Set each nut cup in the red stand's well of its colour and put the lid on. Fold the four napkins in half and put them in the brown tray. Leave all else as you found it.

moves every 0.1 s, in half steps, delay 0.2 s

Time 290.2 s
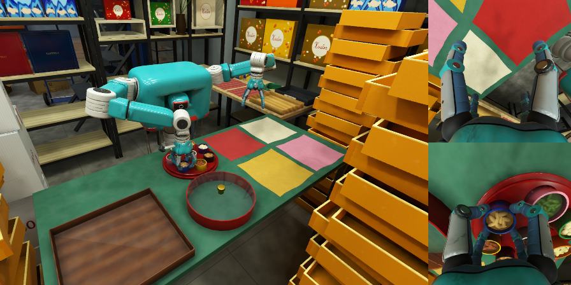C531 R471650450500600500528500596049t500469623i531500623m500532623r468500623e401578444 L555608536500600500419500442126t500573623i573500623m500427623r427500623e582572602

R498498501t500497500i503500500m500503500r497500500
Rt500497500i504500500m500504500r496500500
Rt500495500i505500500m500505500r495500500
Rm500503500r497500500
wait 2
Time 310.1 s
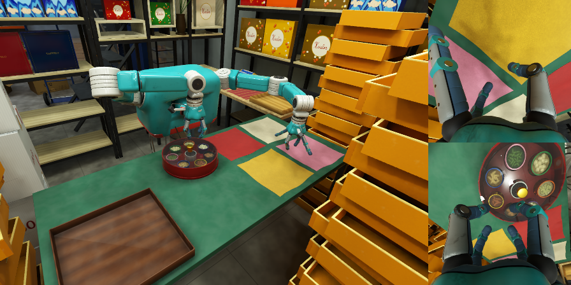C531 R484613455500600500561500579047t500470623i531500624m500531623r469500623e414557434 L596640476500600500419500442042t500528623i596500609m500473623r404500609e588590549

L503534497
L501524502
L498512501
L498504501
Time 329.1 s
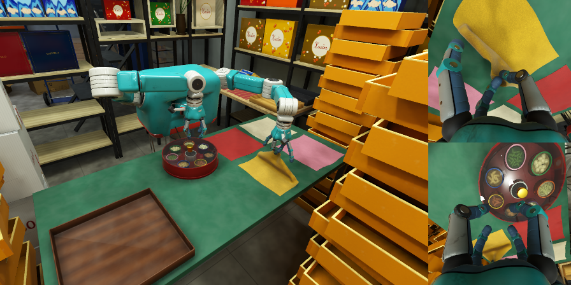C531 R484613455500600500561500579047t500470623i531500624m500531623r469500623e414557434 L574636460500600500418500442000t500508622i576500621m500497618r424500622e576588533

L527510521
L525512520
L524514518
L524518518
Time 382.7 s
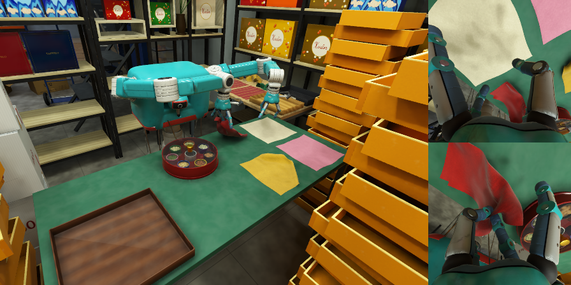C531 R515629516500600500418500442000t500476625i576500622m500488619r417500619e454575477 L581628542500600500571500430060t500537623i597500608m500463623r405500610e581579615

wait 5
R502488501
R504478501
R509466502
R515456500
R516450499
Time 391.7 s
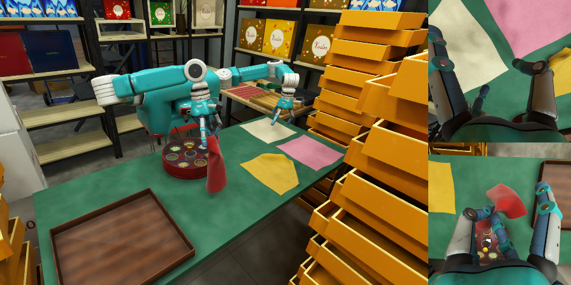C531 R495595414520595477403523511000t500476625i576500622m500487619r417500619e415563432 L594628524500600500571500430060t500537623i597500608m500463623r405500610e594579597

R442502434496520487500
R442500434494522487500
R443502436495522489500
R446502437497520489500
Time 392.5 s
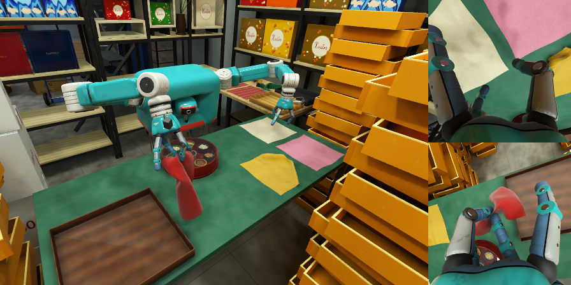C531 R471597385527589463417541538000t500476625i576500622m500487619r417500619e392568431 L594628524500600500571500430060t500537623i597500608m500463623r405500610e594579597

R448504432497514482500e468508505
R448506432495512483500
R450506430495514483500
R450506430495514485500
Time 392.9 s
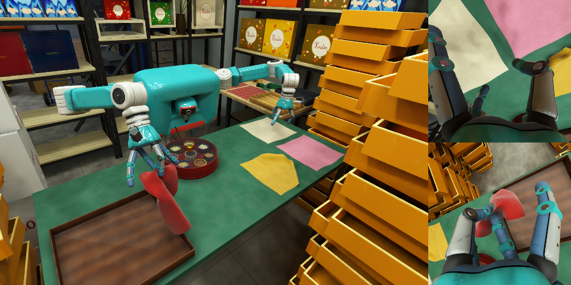C531 R459599370532585457427551546000t500476625i576500622m500487619r417500619e384571431 L594628524500600500571500430060t500537623i597500608m500463623r405500610e594579597

R450506431495514485500
R450504431495514483500
R450504431495514485500
R453506435495512485500
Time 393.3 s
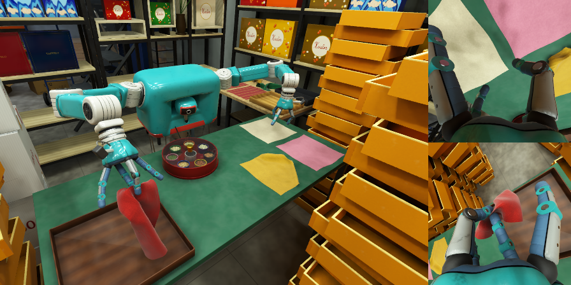C531 R449601355537579451439560551000t500476625i576500622m500487618r417500619e380574432 L594628524500600500571500430060t500537623i597500608m500463623r405500610e594579597

R459504441496510487500
R462504449497510489500
R468502457495510491500
R472500462495508491500
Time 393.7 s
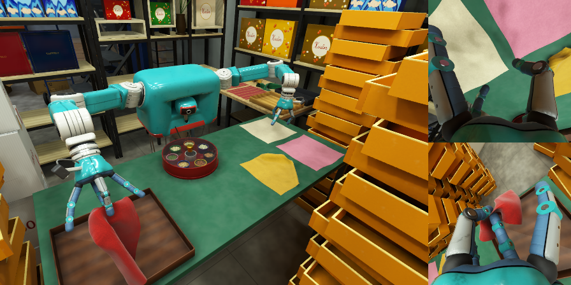C531 R438602340540573445450568554000t500476625i576500622m500487618r417500619e382578431 L594628524500600500571500430060t500537623i597500608m500463623r405500610e594579597

R478500469498506492500m500474472
R482500476498506494500
R489498484
R491496490498502499500
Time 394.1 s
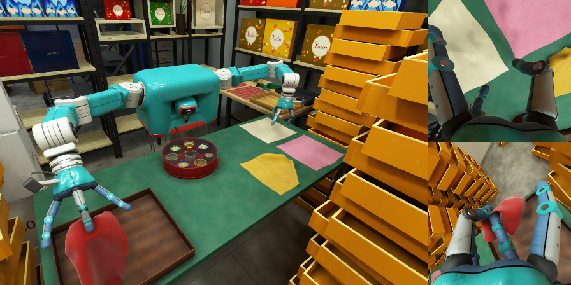C531 R432604332542570442458572556000t500476625i576500622m500487618r417500619e385580429 L594628524500600500571500430060t500537623i597500608m500463623r405500610e594579597

hold
hold
hold
hold
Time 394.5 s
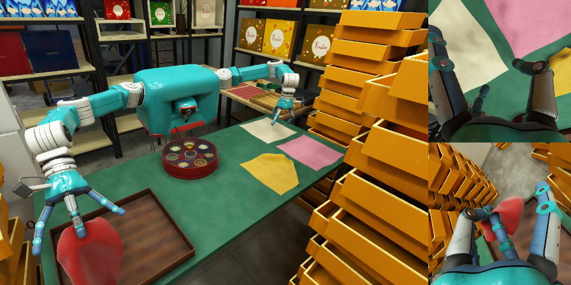C531 R431604329542568440460573556000t500476625i576500622m500487618r417500619e387581429 L594628524500600500571500430060t500537623i597500608m500463623r405500610e594579597

hold
R500496500
hold
R500496500
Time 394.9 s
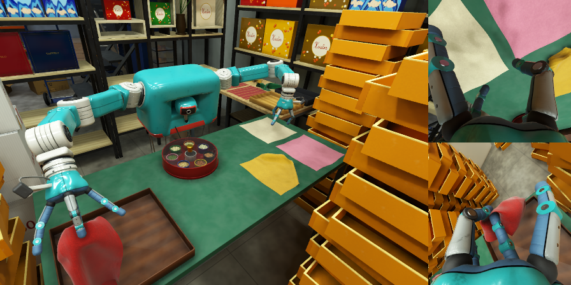C531 R431604329542568440460573556000t500476625i576500622m500487618r417500619e387581429 L594628524500600500571500430060t500537623i597500608m500463623r405500610e594579597

hold
hold
hold
hold
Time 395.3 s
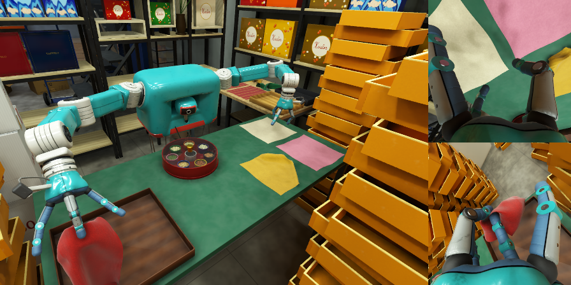C531 R431604329542568440460573556000t500476625i576500622m500487618r417500619e387581429 L594628524500600500571500430060t500537623i597500608m500463623r405500610e594579597

hold
hold
hold
hold
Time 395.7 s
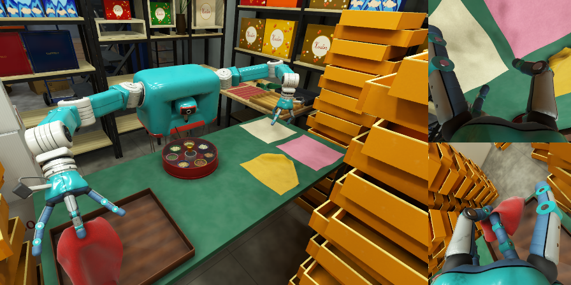C531 R431604329542568440460573556000t500476625i576500622m500487618r417500619e387581429 L594628524500600500571500430060t500537623i597500608m500463623r405500610e594579597

hold
hold
hold
hold
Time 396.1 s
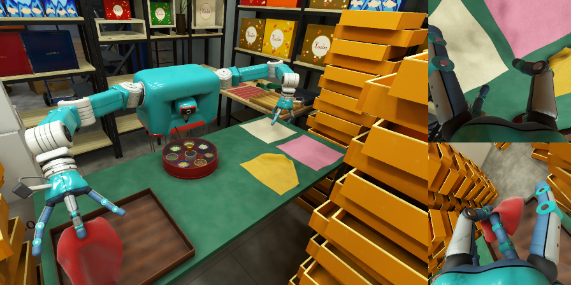C531 R431604329542568440460573556000t500476625i576500622m500487618r417500619e387581429 L594628524500600500571500430060t500537623i597500608m500463623r405500610e594579597

hold
R495500506502500501500
R491502511507500502500
R486506515510500505500
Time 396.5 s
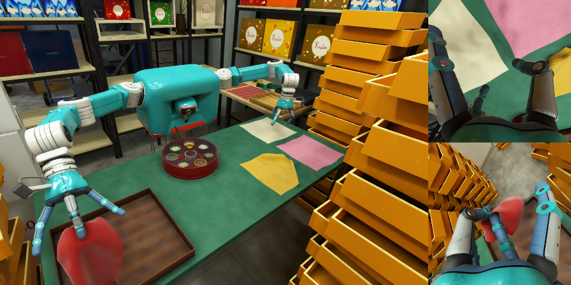C531 R431604329542568440460573556000t500476625i576500622m500487618r417500619e387581429 L594628524500600500571500430060t500537623i597500608m500463623r405500610e594579597

R485508519511500507500
R482510522513500509500
R480514523514500511500
R482516522514500511500
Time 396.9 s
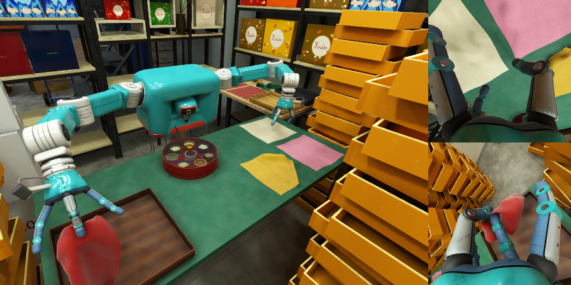C531 R429606332539573445458568560000t500476625i576500622m500487618r417500619e386580429 L594628524500600500571500430060t500537623i597500608m500463623r405500610e594579597

R484518522511500509500
R484518522510500505500
R484520522510500505500
R483520520508500506500
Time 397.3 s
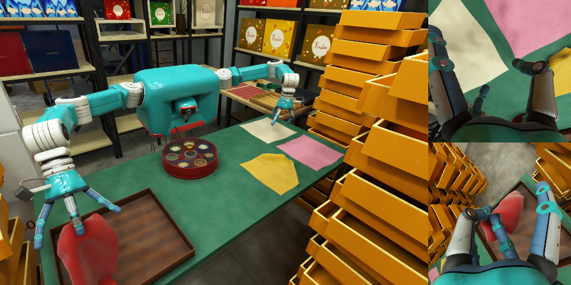C531 R425610336534581452453559566000t500476625i576500622m500487618r417500619e384580430 L594628524500600500571500430060t500537623i597500608m500463623r405500610e594579597

R485522519508500506500
R483522520508500506500
R485520521510500505500
R485520521510500505500
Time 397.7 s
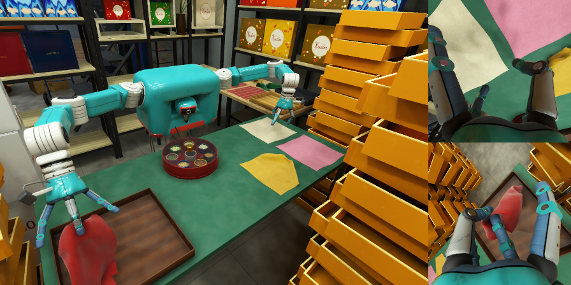C531 R421615341530585457451552570000t500476625i576500622m500487619r417500619e381580430 L594628524500600500571500430060t500537623i597500608m500463623r405500610e594579597

R485522521508500506500
R485522521508500506500
R485520519508500506500
R485520519508500506500
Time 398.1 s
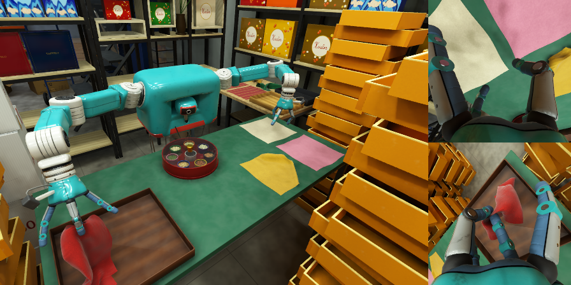C531 R418620345526589463449545573000t500476625i576500622m500487619r417500619e378581431 L594628524500600500571500430060t500537623i597500608m500463623r405500610e594579597

R485520519508500506500m500473471
R487518519508500506500
R490514516507500504500
R493508511505500503500
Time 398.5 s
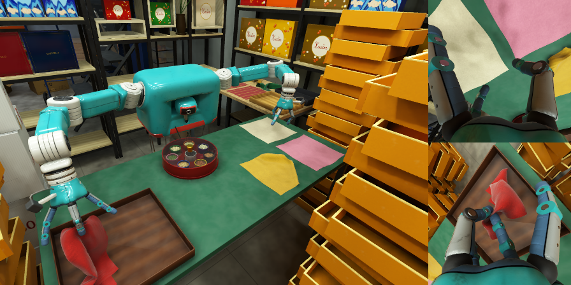C531 R415625349522592468447539575000t500476625i576500622m500487619r417500619e375582432 L594628524500600500571500430060t500537623i597500608m500463623r405500610e594579597

R495504506
R497500503
R499498502
hold
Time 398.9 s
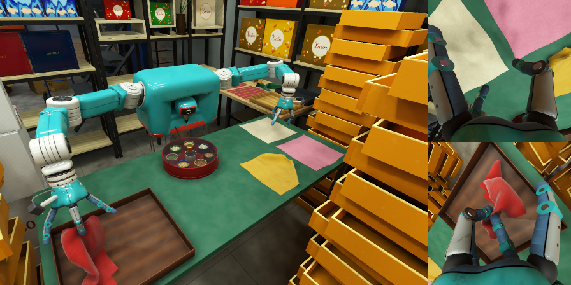C531 R413628351520594472446535577000t500476625i576500622m500487619r417500619e374582433 L594628524500600500571500430060t500537623i597500608m500463623r405500610e594579597

hold
hold
R497500505502500501500
R493506511503500503500
R488510516506500505500
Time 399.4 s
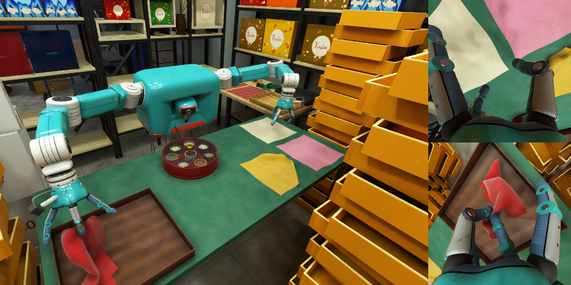C531 R413628351520594472446535577000t500476625i576500622m500487619r417500619e374582433 L594628524500600500571500430060t500537623i597500608m500463623r405500610e594579597

R485514519507500504500
R484516522507500504500
R482518524508500506500
R482520524508500506500
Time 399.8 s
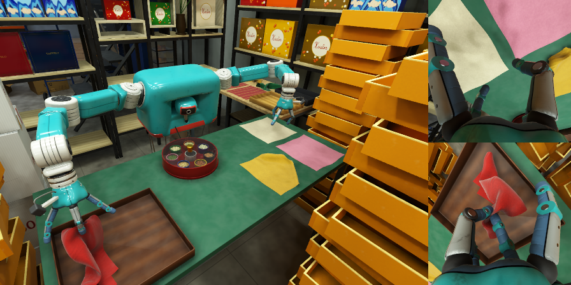C531 R411631354518595476445530578000t500476625i576500622m500487619r417500619e373583433 L594628524500600500571500430060t500537623i597500608m500463623r405500610e594579597

R482520524508500506500
R482520524508500506500
R484520524510500505500
R486520523510500505500
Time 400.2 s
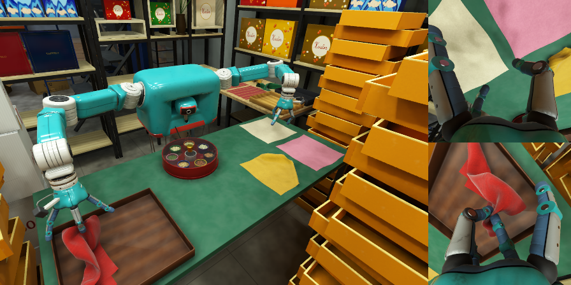C531 R408635359513597481444523580000t500476625i576500622m500487619r417500619e370583435 L594628524500600500571500430060t500537623i597500608m500463623r405500610e594579597

R485522521508500506500
R485524521508500506500
R485526519508500506500
R489526518508500506500
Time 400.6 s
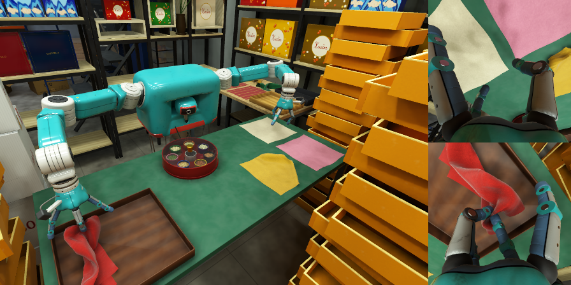C531 R405640364509599488443515581000t500476625i576500622m500488619r417500619e368584435 L594628524500600500571500430060t500537623i597500608m500463623r405500610e594579597

R488528516506500505500
R489524514506500505500
R491518511505500503500e502498499
R496512507503500503500
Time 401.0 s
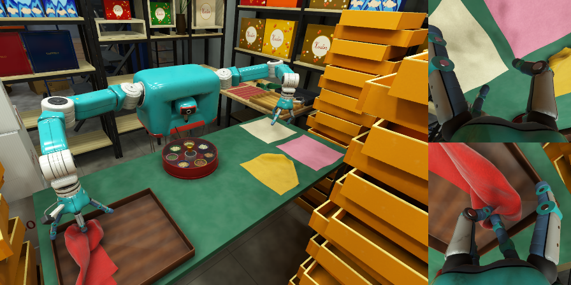C531 R402647368505600493443509581000t500477625i576500622m500488619r417500619e367585436 L594628524500600500571500430060t500537623i597500608m500463623r405500610e594579597

R497504505502500501500
hold
R499500502
hold
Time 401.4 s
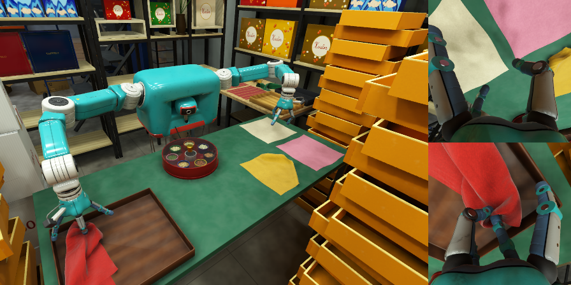C531 R401650369503600496442505582000t500477625i576500622m500488619r417500619e367585436 L594628524500600500571500429060t500537623i597500608m500463623r405500610e594579597

hold
hold
Rt500527484i503500499m500482482r496500497
Rt500511493i511500494m500504498r494500496
Rt500495497i515500491m500530504r489500492
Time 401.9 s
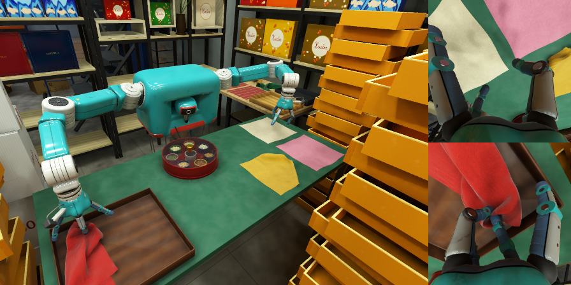C531 R401650370503600496442505582000t500477625i576500622m500488619r417500619e367585436 L594628524500600500571500430060t500537623i597500608m500463623r405500610e594579597

Rt500490499i514500491m500543504
Rt500488501i512500491m500542502r494500496
Rt500494501m500524501r497500497
Rm500509500r496500496
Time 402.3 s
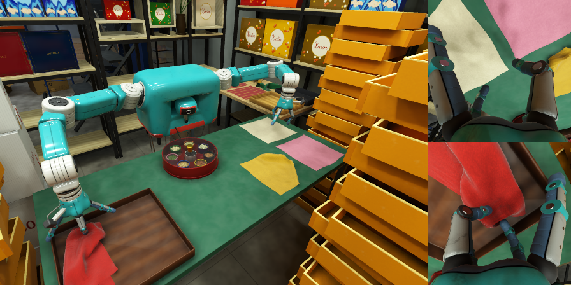C531 R401650370503600496442505582032t500471623i591500613m500517623r408500612e367585436 L594628524500600500571500430060t500537623i597500608m500463623r405500610e594579597

Rr496500497
hold
hold
hold
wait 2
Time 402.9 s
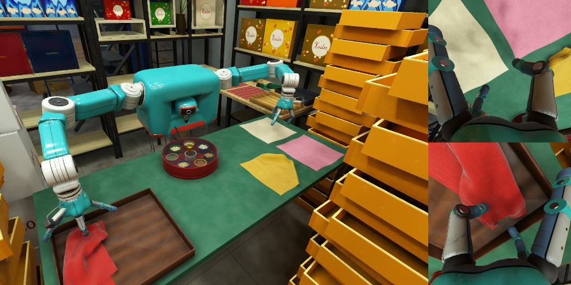C531 R401650370503600496442505582051t500468623i596500608m500532623r404500608e367585436 L594628524500600500571500430060t500537623i597500608m500463623r405500610e594579597

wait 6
R498490501
R498482501
R500472500
R501464502
R501460504
R503462510
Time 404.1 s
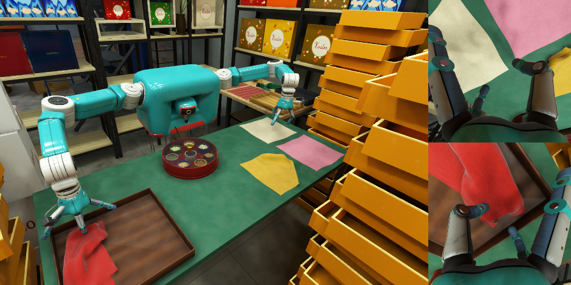C531 R401648370503600496442505582051t500468623i596500608m500532623r404500608e367584436 L594628524500600500571500430060t500537623i597500608m500463623r405500610e594579597

R508464514
R510466520
R514470525
R517472528
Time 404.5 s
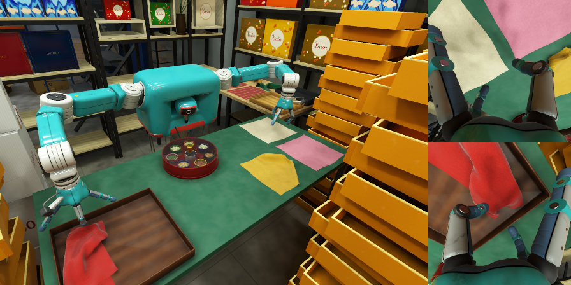C531 R402640371503600496443505582051t500468623i596500608m500532623r404500608e366581437 L594628524500600500571500430060t500537623i597500608m500463623r405500610e594579597

R517474528
R514476527
R511478524
R510482520
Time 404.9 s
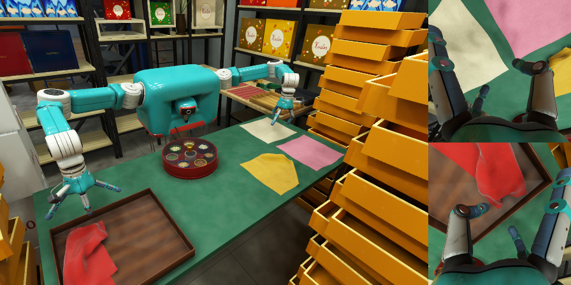C531 R405634376503600496443505582051t500468623i596500608m500532623r404500608e364579439 L594628524500600500571500430060t500537623i597500608m500463623r405500610e594579597

R508486514
R505490509
hold
hold
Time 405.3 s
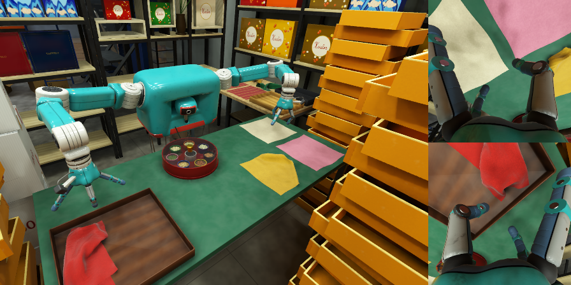C531 R408631380503600496443505582051t500468623i596500608m500532623r404500608e362577440 L594628524500600500571500430060t500537623i597500608m500463623r405500610e594579597

hold
R504498493496502499500
R509500483491506497500
R514502471486510494500
R520504463481514491500
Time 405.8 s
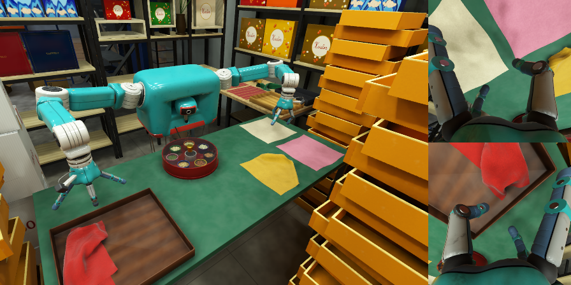C531 R408630380503600495443506582051t500468623i596500608m500532623r404500608e362577440 L594628524500600500571500429060t500537623i597500608m500463623r405500610e594579597

R525504457478516490500
R525504453476516490500
R523506451476516490500
R523506451476518489500
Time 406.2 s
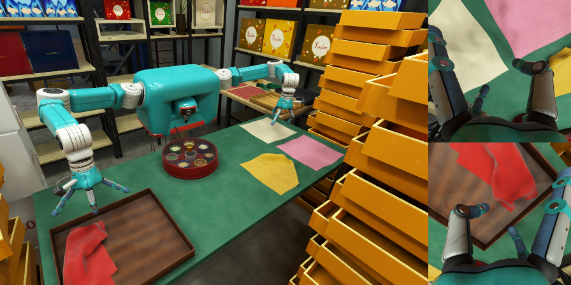C531 R413632372508598482452520585051t500468623i596500608m500532623r404500608e364578439 L594628524500600500571500430060t500537623i597500608m500463623r405500610e594579597

R525506453476518489500
R525504453476516490500
R525506453476516490500
R525506453476518489500
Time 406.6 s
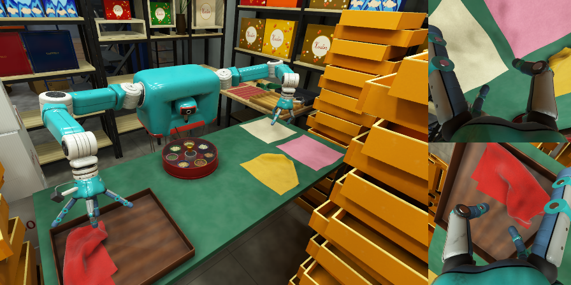C531 R418633361512592464465538586051t500468623i596500608m500532623r404500608e366581437 L594628524500600500571500430060t500537623i597500608m500463623r405500610e594579597

R525508453476518489500
R524512453478516490500
R520524454486510494500
R516532457491504498500e538524482
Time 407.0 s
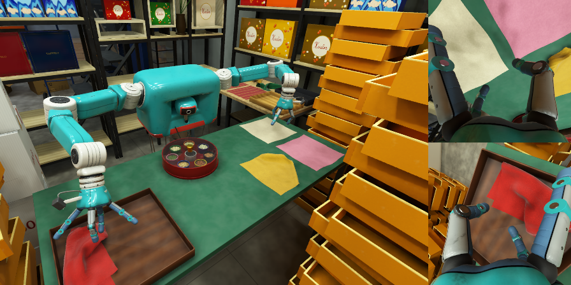C531 R424635350512584447479555581051t500468623i596500608m500532623r404500608e371584434 L594628524500600500571500430060t500537623i597500608m500463623r405500610e594579597

R512534463496502499500e539518484
R508528472e532516488
R506520484e522518491
R503512491
